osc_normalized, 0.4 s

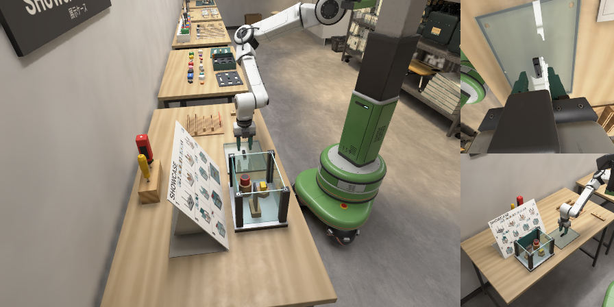R 717 -8 58, 0 -1 -100, 94 -35 0, 42. Base. Camera 1187 867 768, -33 -73 -60, -90 44 -4

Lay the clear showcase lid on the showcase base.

[0.003, -0.005, -0.174, 0.008, -0.009, 0.012, 0.10, 0.000, 0.000, 0.000]
